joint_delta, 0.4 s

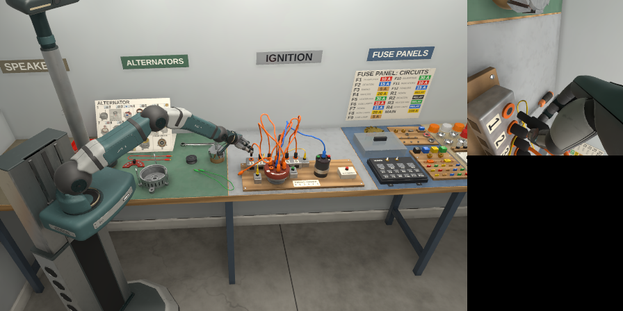R joints -64 66 63 -4 -71, 440 706 980, 75 23 -62, -39 91 -13, 5, tips 18 32 124, 16 59 125, 7 45 62. Torso joints 745. Base. Camera 879 -550 1895, -32 75 -58, 93 38 -2

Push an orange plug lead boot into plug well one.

R500509487513485495t499513496i502486495m500500500 B500500500
